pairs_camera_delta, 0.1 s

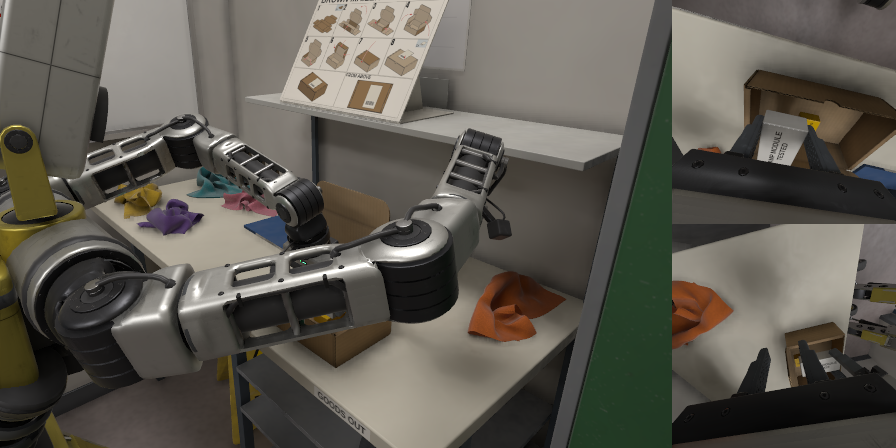R 163 74 789, -19 84 52, -73 23 -65, 40. L -15 137 851, 20 82 54, -68 -28 68, 54. Base. Camera 550, 0 -92 -39

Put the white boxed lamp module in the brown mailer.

R: position x=+0 y=+0 z=+0 | L: position x=+0 y=+23 z=+10 rotation rx=+0.1 ry=+0.0 rz=-0.1 grip=-8 | base forward=+0 left=+0 turn_left=+0.0
